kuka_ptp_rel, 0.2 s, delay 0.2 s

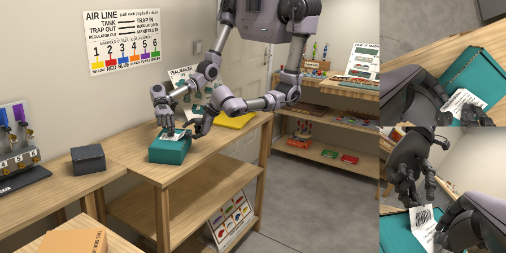R joints 21 -2 52 -115 68 82, 530 -5 84, 12 41 -90, 25 87 43, 0, tips 18 43 123, 21 58 125, 5 58 125, -11 40 66, -27 37 60. L joints -1 -3 95 -154 73 -58, 476 38 105, 56 -77 -31, 17 -26 95, 17, tips 15 -31 124, 22 -64 125, 5 -63 125, -11 -40 66, -27 -38 59. Torso joints 776. Base. Camera 1132 1117 638, -49 -79 -38, -85 53 0

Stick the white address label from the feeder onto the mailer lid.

R: PTP_REL {A1 -0.03, A2 0.04, A3 -0.13, A4 0.09, A5 -0.04, A6 -0.17}
R: GRIP(32.9)
R: SET_thumb({thumb_x -1.0, thumb_y -2.6, thumb_z -0.5})
L: PTP_REL {A1 -0.22, A2 0.31, A3 0.25, A4 0.30, A5 0.02, A6 0.04}
L: GRIP(0.9)
